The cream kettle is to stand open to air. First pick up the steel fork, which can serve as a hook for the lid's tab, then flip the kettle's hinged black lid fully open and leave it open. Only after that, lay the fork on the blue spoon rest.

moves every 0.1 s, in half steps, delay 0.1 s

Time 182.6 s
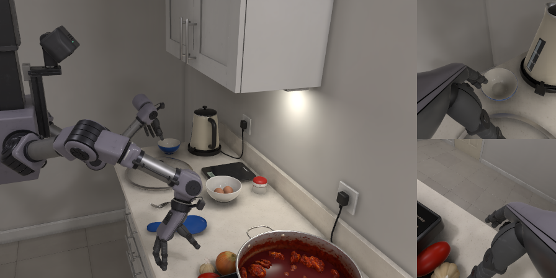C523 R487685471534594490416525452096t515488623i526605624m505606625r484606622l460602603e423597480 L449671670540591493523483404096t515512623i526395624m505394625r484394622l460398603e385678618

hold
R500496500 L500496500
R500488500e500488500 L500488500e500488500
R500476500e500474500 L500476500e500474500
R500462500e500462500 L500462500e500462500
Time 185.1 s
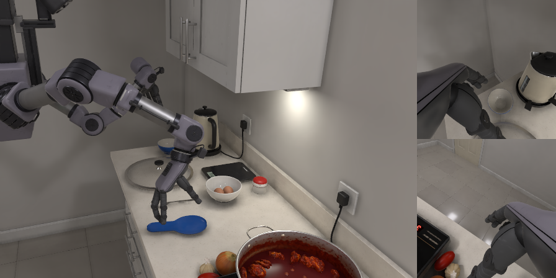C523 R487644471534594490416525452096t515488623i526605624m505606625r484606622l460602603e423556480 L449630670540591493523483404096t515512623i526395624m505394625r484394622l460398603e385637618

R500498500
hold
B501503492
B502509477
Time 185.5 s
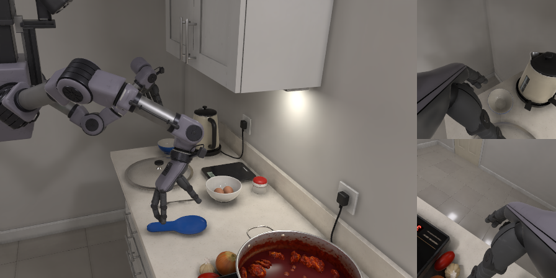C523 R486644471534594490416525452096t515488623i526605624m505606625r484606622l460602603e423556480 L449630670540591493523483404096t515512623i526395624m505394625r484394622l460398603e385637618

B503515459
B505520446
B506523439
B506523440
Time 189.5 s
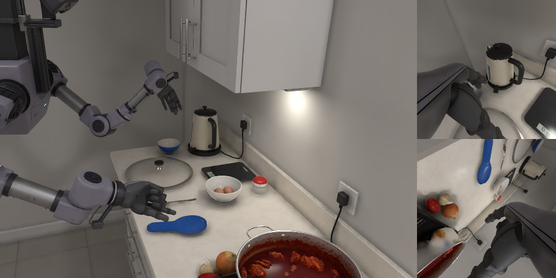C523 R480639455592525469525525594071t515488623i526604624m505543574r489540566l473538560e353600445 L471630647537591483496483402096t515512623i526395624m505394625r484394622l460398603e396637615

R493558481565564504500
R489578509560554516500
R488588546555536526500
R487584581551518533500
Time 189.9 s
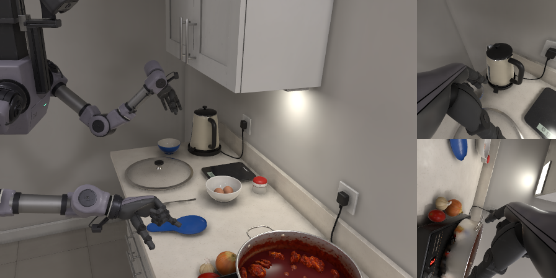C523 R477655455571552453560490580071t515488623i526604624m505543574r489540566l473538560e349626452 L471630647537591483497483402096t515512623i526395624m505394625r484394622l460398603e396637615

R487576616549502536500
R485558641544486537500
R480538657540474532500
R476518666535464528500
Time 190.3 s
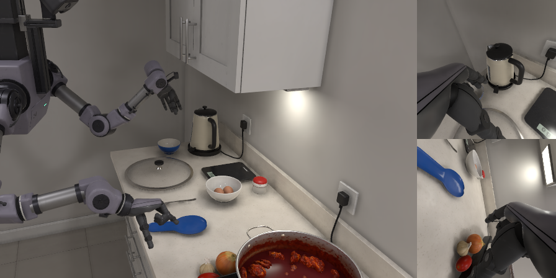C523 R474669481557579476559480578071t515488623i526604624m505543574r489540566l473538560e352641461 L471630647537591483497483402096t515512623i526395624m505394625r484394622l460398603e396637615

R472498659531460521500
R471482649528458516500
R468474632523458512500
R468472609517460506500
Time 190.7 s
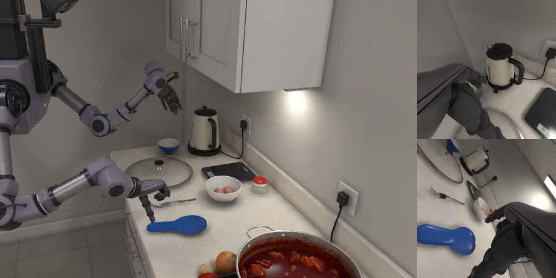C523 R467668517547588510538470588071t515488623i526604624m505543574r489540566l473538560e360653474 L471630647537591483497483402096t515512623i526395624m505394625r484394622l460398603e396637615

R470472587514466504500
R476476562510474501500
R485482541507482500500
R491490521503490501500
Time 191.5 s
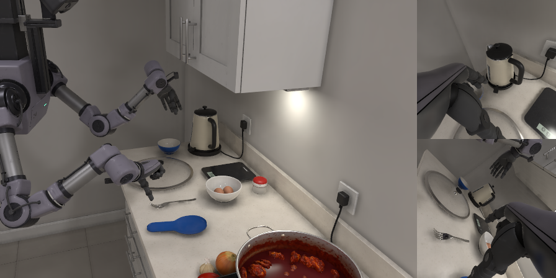C523 R460662537540587530515462591071t515488623i526604624m505543574r489540566l473538560e366658484 L471630647537591483496483402096t515512623i526395624m505394625r484394622l460398603e396637615

R512508512496496505500t500502501i499493501
R522518526488490512500t500505501i499490501
R532524544484486516500t500509501i499488501
R537528552479482519500t500511501i499489498
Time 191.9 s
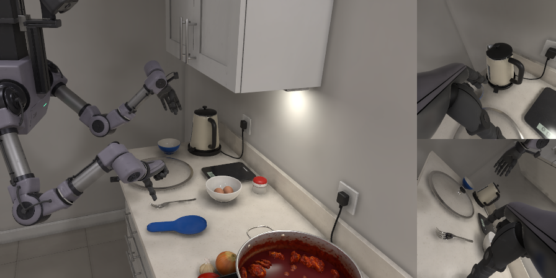C523 R463664540534590527512468594065t515490624i525596626m505543574r489540566l473538560e372661492 L471630647537591483497483402096t515512623i526395624m505394625r484394622l460398603e396637614

R539530556477480520500t500512501i499489493
R541530555478482522500i499490488
R541534555476482523500t500504496i500491486
R540538557475480521500t500506492i499491491
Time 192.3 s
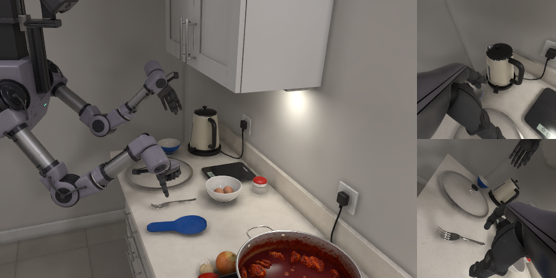C523 R471672552516597516502484599044t515504625i524581616m505543574r489540566l473538560e390660518 L471630647537591483497483402096t515512623i526395624m505394625r484394622l460398603e396637614

R538544557478482518500t500508488i499491496
R534550550481486516500t500509486i499490499
R526554536487490510500t500510491i499495500
R520556526493494504500t500510495i500496500
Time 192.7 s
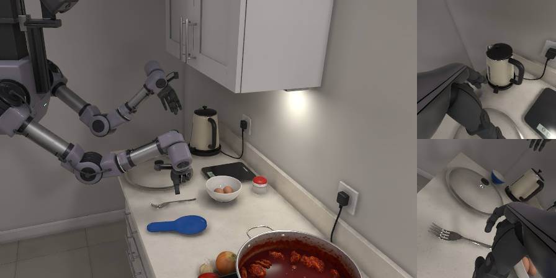C523 R478682563501600503491497600028t515514611i523569610m505543574r489540566l473538560e404648537 L471630647537591483497483402096t515512623i526395624m505394625r484394622l460398603e396637615

R512552516t500511499
R509540511t500501499i500496499r500500499
R505522504499502498500t500499500i500499500r500499500
Rt500501500r500499500
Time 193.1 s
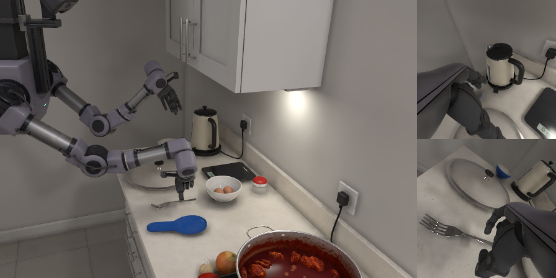C523 R480691566499600500489500599018t515521608i523566609m505543574r489540566l473538560e407643542 L471630647537591483497483402096t515512623i526395624m505394625r484394622l460398603e396637615

Rt500504500r500500501
Rr500501500
Rt500502499i500497499m500500499r500501499l500500499
Rt501505498i500494497m500500497r500500497l500500497 Lm500507500r500502500
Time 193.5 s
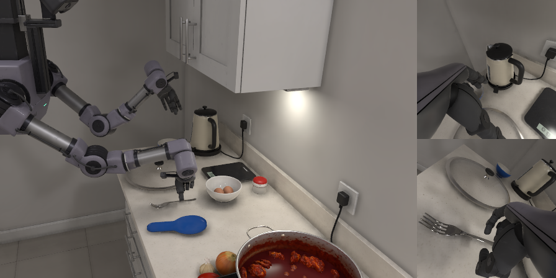C523 R480692566500600500489500599015t516525608i523566610m505544574r489540566l473538560e407643542 L471630647537591483496483402096t515512623i526395624m505394625r484394622l460398603e396637615

Rt501507498i500492497r500500497 Lm500533494r502520501l502508504
Ri500495498m500500497r500500497l500500497 Lm500556473r504552487l508536505
Rt500505499m500500497r500500497l500500498 Li500501500m500551457r505562457l512560485
Rt500503499m500500497r500500497l500500498 Lm500528460r503542447l510554458
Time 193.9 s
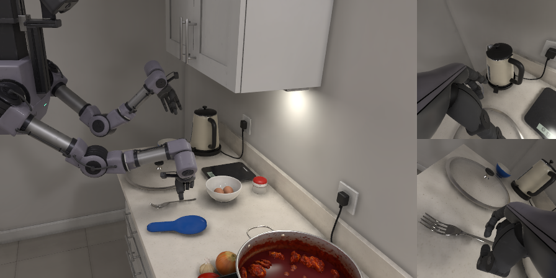C523 R480692566500600500489500599004t516532606i522559607m505544570r489540562l473538556e407643542 L471630647537591483497483402075t515512623i526395625m505448600r488445608l468435608e396637615

Rt500503499m500500497r500500497l500500498 Lm500509477r500515460l505528455
Rm500500497r500500497l500500498 Lr500502486
Rm500500497r500501497l500501498 Lm500501495r500500494l500499490
Rm500500497l500501498 Ll500499495
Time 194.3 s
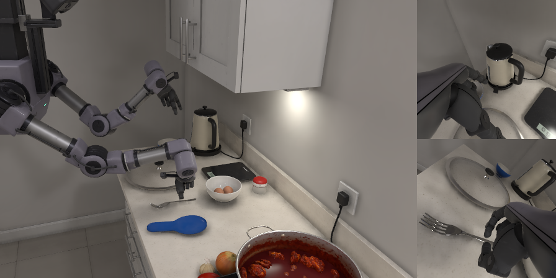C523 R480692566500600500489500599002t517535606i522559607m505544567r489540559l473538554e407643542 L471630647537591483497483402071t515512623i526396624m505457578r489461569l473463563e396637615

Rt499493503i501506503m500499507r500499506l500500506
Rt499495503i500504503r500499506
R499506505t499494502i500505502r500499506l500499505
R495516512m500501503r500500504l500500502
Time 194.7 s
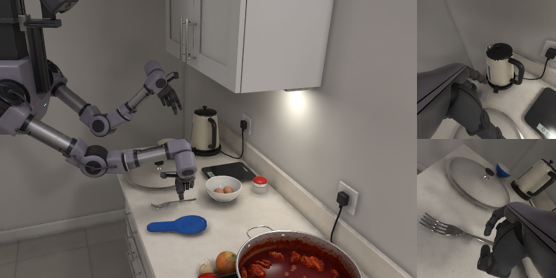C523 R480692566500600500489500599008t516530608i522563609m505543573r489540564l473538559e407643542 L471630647537591483496483402071t515512623i526396624m505457575r489460566l473463559e396637615

R492526518
R490530522
R490530519
R490530515
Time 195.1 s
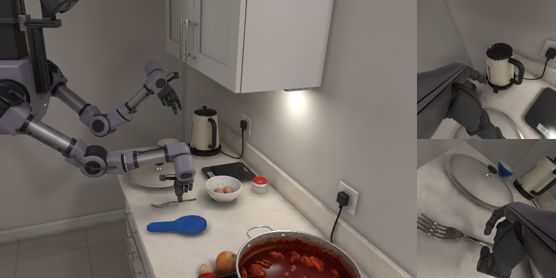C523 R479697570500600500489500599011t515528608i522565609m505543574r489540566l473538560e406644544 L471630647537591483497483402071t515512623i526396624m505457575r489460566l473463559e396637615

R494526510
R499522505
R501516502499500498500
R499514498
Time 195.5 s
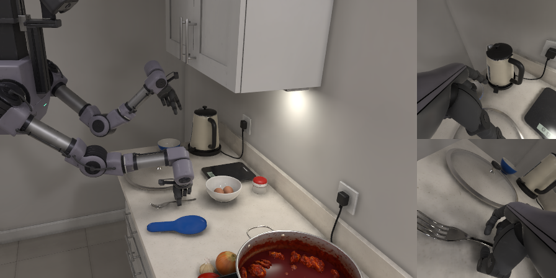C523 R478703572500600500489500599011t515528608i522565609m505543574r489540566l473538560e405645545 L471630647537591483497483402071t515512623i526396624m505457575r489460566l473463559e396637615

hold
R500504500
Rt500502501
Rt500505501i500496501
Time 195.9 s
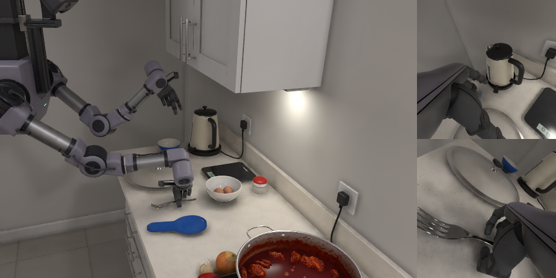C523 R478704572500600500489500599011t516528608i523565609m505543574r489540566l473538560e405645545 L471630647537591483496483402071t515512623i526396624m505457575r489460566l473463559e396637615

hold
Ri500496500
Rt500502500i500495500
hold
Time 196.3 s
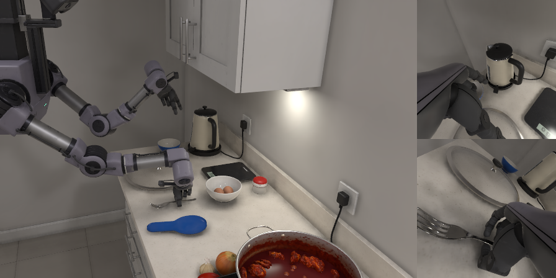C523 R478704572500600500489500599004t516533608i522560609m505543574r489540566l473538560e405645545 L471630647537591483496483402071t515512623i526396624m505457575r489460566l473463559e396637615

Rt500502500i500496500 Lt500499500i500504501
R497498499t500502500i500496500 L500500521500502496500t500496501i499509501
R497492499t500503500i500496500 L503500545500504488500t500493501i499511501
R501484502t500503500i500496500 L505500571501508481500t500490501i499511500
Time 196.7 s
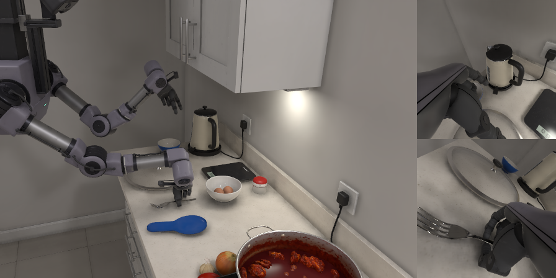C523 R477703572500600500489500599000t516535608i522555609m505543574r489540566l473538560e404646545 L471630652540590482494483402063t515509624i525404626m505457575r489460566l473463559e396639618

R501476502t500500499i500499500 L507500588500510477500t500489501i499510500
R500464500t501503498i500497498m500500499r500500498l500500499 L509500599501508474500t500489500i499511500
R500454500t501507496i499494495m500500497r500500497l500500497 L508500597501508474500t500489500i499511500
R501444502 L512502592501508474500t500489500i500505500
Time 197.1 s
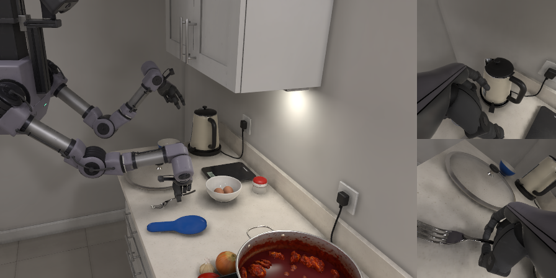C523 R478696572501600500489500599000t516536607i521554609m505543573r489540565l473538559e404646545 L474629672554581479485485402042t515495624i524418626m505457575r489460566l473463559e393647637

R501440502t501508497i499493496m500500497r500500497 L516502588500508477500t500489500i500505500
R500438500m500500497r500500497l500500498 L521504587501506481500t500499500m500500499
R502440499t502506498i500495498m500500497l500500498 L526504584501504486500t500496500i499508500m500500498r500500499l500500499
R502446499i500496499m500500497r500500497l500500498 L534508578500504488500t500502500i500501500m500499500r500500501l500500501
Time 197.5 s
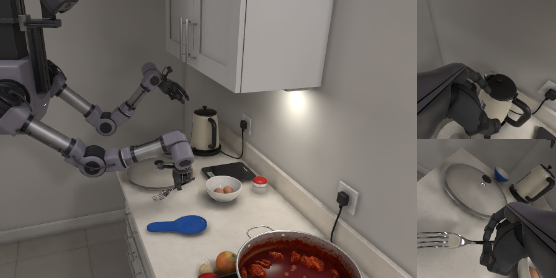C523 R478683572501600500489500599000t515538608i521552608m505544569r489540561l473538556e405645546 L478630690564573476478488403033t515488625i523423626m505457574r489460566l473463559e388650657

R502456499m500500497l500500498 L539510572499502491500t500497500i500501500r500500501l500500501
R500478500m500500497r500501497l500501498 L543510565500500496500t500499500i500500499m500500501r500500501
R500492500t502503499i500499500 L546510563t500494499i499506499m500500499r500500498l500500499
R500498500m500501500r500502500l500501499 L543510554t500499500i500499500m500501500r500500499
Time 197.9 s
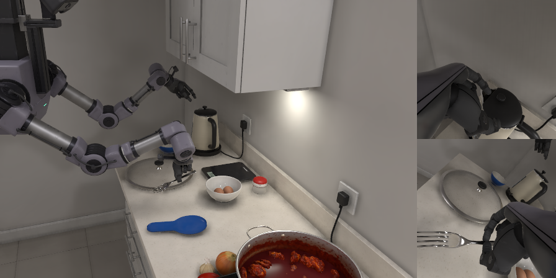C523 R478677572501600500489500599000t515537608i521551608m505544566r489540558l473538553e405644546 L487631703566571475476489404030t515486625i523425625m505456574r489460566l473463560e388647667

L533508541t500499500
Rt501503498m500500502r500500502l500500501 L521506525m500500501r500500501
Ll500500501
hold
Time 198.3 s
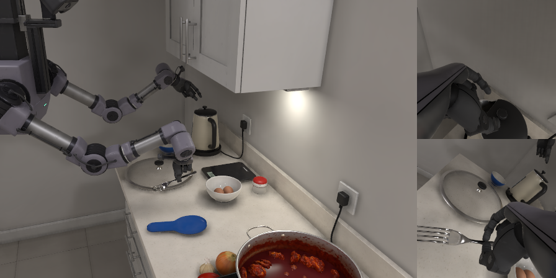C523 R478677572500600500489500599000t515537608i521552609m505544567r488541560l473539554e406644546 L493633711566571475476489404029t515484624i523424625m505457575r489460566l473463559e391641671

Rt501505497i500497499m500500501l500500501
hold
L507510496
L516522491
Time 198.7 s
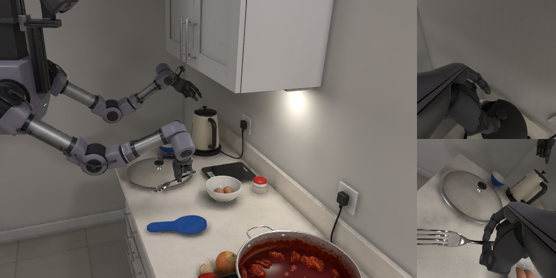C523 R478677572500600500489500599000t515537608i521551609m505544568r488541560l473539554e406644546 L493633711566571476476489404029t515484624i523424625m505456575r489460566l473463560e391641671

L522532487
R500500500 L525536488
L525536488
L520528491
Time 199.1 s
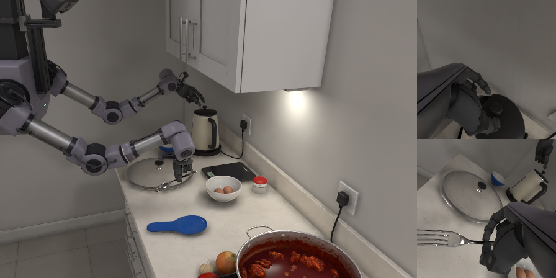C523 R478677572500600500489500599000t515537608i521551609m505544568r488541560l473539555e406644546 L498640708566571475476489404029t515484624i523424625m505456575r489460566l473463560e392642668

L515522494
L511516496
L506508499
hold
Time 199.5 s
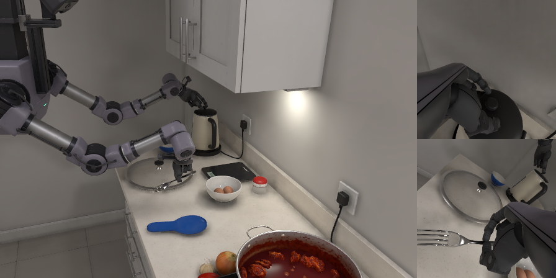C523 R478677572500600500489500599000t515537608i521551609m505544568r488541560l473539555e406644546 L501644707566571475476489404029t515484624i523424625m505456575r489460566l473463560e393642665

L500500500
Lt500497500i500502500
Lt500495500i500504500
Lt500495500i500504500
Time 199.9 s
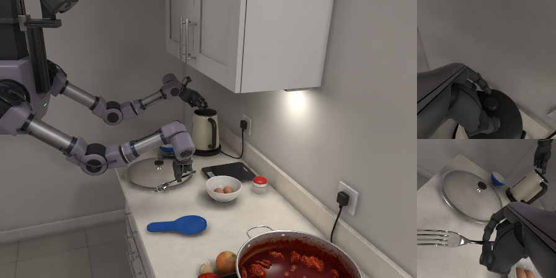C523 R478677572500600500489500599000t515537608i521551609m505544568r488541560l473539555e406644546 L501644707566571476476489404026t515482624i523425625m505456575r489460566l473463560e393642665

Lt500495500i500504500
Lt500496500i500504500
Lt500496500i500504500
Lt500496500i500504500
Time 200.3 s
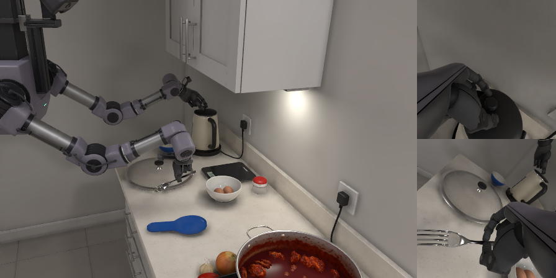C523 R478677572500600500489500599000t515537608i521551609m505544568r488541560l473539555e406644546 L501644707566571476476489404019t515477625i523430625m505456575r489460566l473463560e393642665

Lt500496500i500504500
Lt500495500i500504500
Ri500498500r500500501 Lt500495500i500504500
Lt500495500i500504500
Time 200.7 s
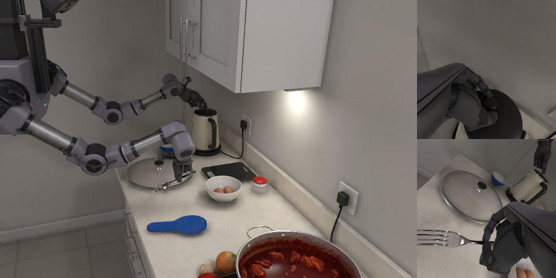C523 R478677572500600500489500599000t515537608i521551609m505544568r488541560l473539555e406644546 L501644707566571476476489404012t515472625i522435625m505456575r489460566l473463560e393642665

Lt499500500i500504500
Lt500497499i500503499m500500499l500500499
Lt501492498i500507498m500500497r500500498l500500498
L500498500503500501500t502487496i499511496r500500497l500500497
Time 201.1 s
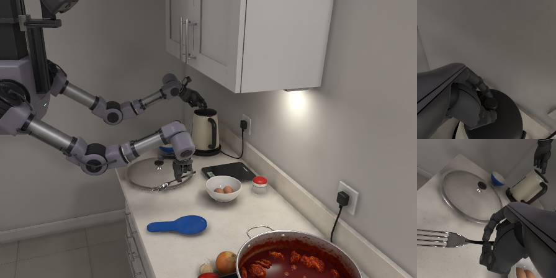C523 R478677572500600500489500599000t515537608i521552609m505544568r488541561l473539555e406644546 L501645707566571476476489404009t515471624i522437625m505456574r489460566l473463559e393642665

L501492497509500504500m500500497
L503486494518500508500t501487496i499512496m500500497r500500497l500500497
L504478491527500510500m500500497r500500497
L505476488532500511500m500500497l500500498
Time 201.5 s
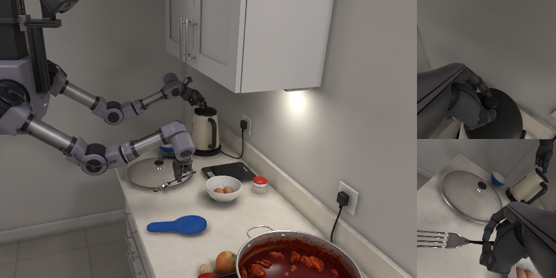C523 R478677572500600500489500599000t515537608i521552609m505544568r488541561l473539555e406644546 L501643706563575482476497403006t515468624i522439625m505456570r489460562l473463556e395641663

L506478487533500513500t501487496i499511496m500500497r500500497l500500498
L507478484533500513500t501486496i499512496m500500497l500499498
L507480484533500513500t501485495i499514495m500500497r500499497l500499498
L507482484535500512500t501484495m500500497l500499498
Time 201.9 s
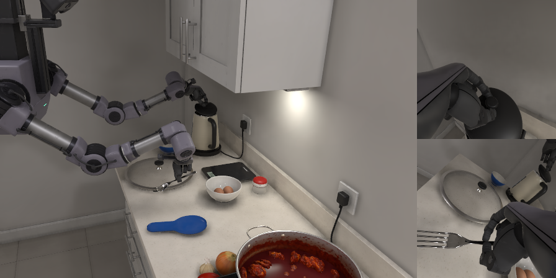C523 R478677572500600500489500599000t515537608i521552609m505544568r488541561l473539555e406644546 L502638704556583502476518405006t515468624i522439625m505456566r489460559l473462553e399638657

L508482482534500510500m500500497r500499498
L510484481532500511500m500499498r500499498l500499499
L510486481533500513500
L509486479535500512500
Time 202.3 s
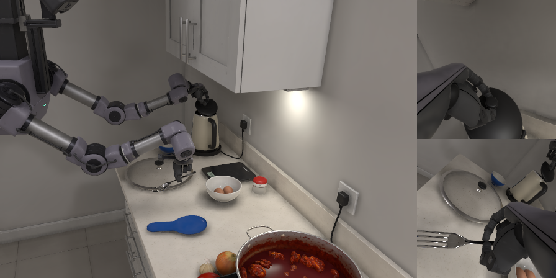C523 R478677572500600500489500599000t515537608i521552609m505544568r488541561l473539555e406644546 L504634700546585525472541413006t515468624i522439625m505455563r488458556l472461552e402635649

L510488478535502512500r500499500l500499499
L510490478532502511500
L510492478532500511500
L509494476535500512500
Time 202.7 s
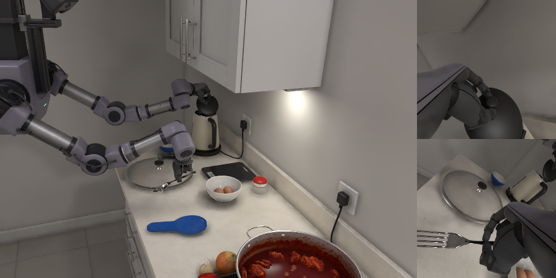C523 R478677572500600500489500599000t515537608i521552609m505544568r488541561l473539555e406644546 L505631696538580546467558425006t515468624i522439625m505455563r488457556l472460551e403634644

L509496476533502513500
L510498478532502511500
L512500477532500511500
L511502475532500511500
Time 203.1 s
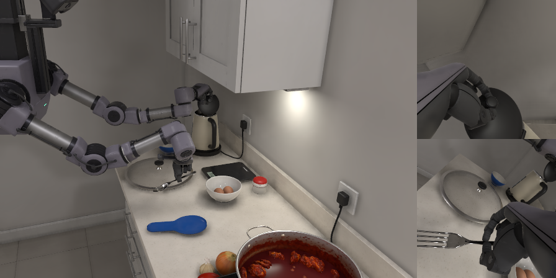C523 R478677572500600500489500599000t515537608i521552609m505544568r488541561l473539555e406644546 L507630692532572562462570439006t516468624i522439625m505455563r488457556l472460551e403633641

L509504479529502511500
L507504484524502509500
L506504490517502506500
L504502495512500505500
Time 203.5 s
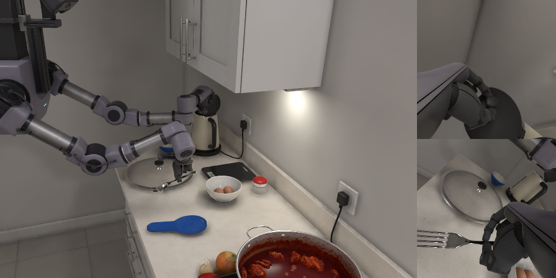C523 R478677572500600500489500599000t515537608i521552609m505544568r488541561l473539555e406644546 L509630687526559576456577455005t515467624i522439625m505455563r488457556l472460551e404632639

L502502499
Lt500491498i499509497
Lt500498500i500502500
Lt500501500i500499500
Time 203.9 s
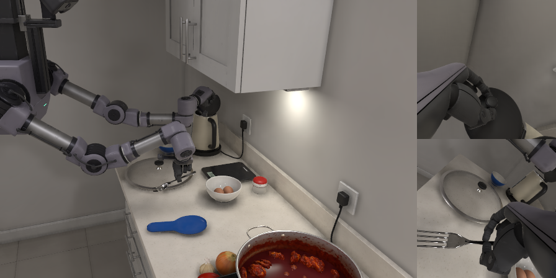C523 R478677572500600500489500599000t515537608i521552609m505544568r488541561l473539555e406644546 L509630687525558577455578456006t516468624i522438625m505455563r488457556l472460551e404631639

hold
Lt500501499i500500499
Lt500501500i500499500
Lt500504500i500496500
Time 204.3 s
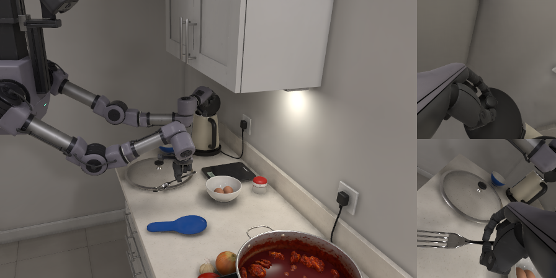C523 R478677572500600500489500599000t515537608i521552609m505544568r488541561l473539555e406644546 L509630687526558577455578456008t515469623i522436625m505455563r488457556l472460551e404631639

Lt500510500i501491500m500501505r500502504l500501503
Lt500514500i501489500m500500506r500501505l501502505
Lt500510500m500500506r500501505l501502506
Lm500500506r500501506l500501505
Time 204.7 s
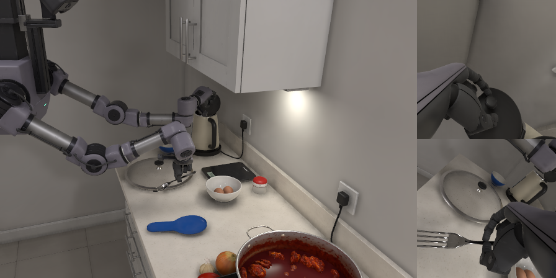C523 R478677572500600500489500599000t515537608i521552609m505544568r488541561l473539555e406644546 L509630687526558577455578457024t515480624i523427625m505456568r488459560l473462554e404631639

Lm500501505l500500504
Lt500500501r500501504
Lm500500502l500500501
hold
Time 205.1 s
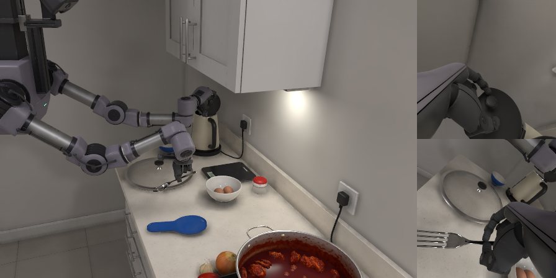C523 R478677572500600500489500599000t515537608i521552609m505544568r488541561l473539555e406644546 L509630687526558577455578457027t515483624i523425625m505457573r489460565l473462559e404631639

hold
R501500495501508502500 L497494490
R502500487501520502500 L493486481
R501502478498530501500 L485480470496500498500
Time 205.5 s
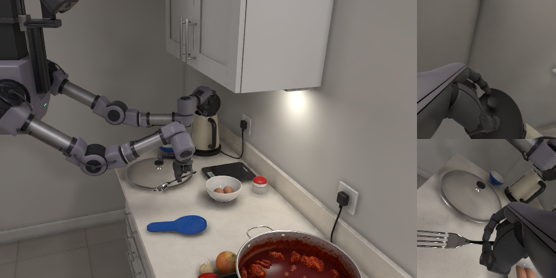C523 R478677571500600500494500600000t515537608i521552609m505544568r488541561l473539555e405644546 L508629686526558577455578457027t515482625i523425625m505456574r489460566l473462559e404632639

R500504477498534501500 L473476465491500496500
R500502477501538502500 L451478471482500492500
R502502476501538502500 L432484479473500490500
R502504476499538503500 L424486484471500489500
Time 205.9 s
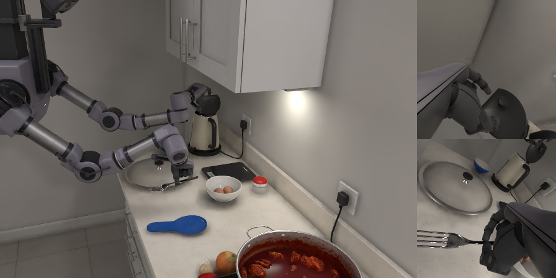C523 R478677566499600500520500598000t515537608i521552609m505544568r488541561l473539555e401650543 L500625679529564571458575449027t515482625i523425625m505456574r489460566l473462559e400637633

R502502476499538503500 L425486486471498489500
R503500477501536502500 L426486485470498488500
R503502477501536502500 L429486486471498489500
R503502477498538501500 L437488488474500492500
